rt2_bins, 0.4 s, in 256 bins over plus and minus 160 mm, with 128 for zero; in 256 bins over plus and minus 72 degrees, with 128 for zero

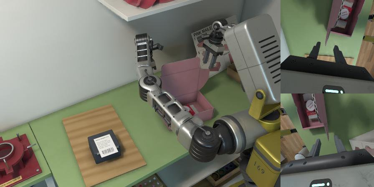R 594 -168 240, -3 18 -98, 100 3 -3, 44. L 604 160 240, -4 -17 -98, -100 5 3, 44. Base. Camera -439 636 1060, 72 -29 -63, -39 -92 -2

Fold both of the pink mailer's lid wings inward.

0 127 133 98 128 128 127 153 128 122 98 128 128 127 153 128 128 128
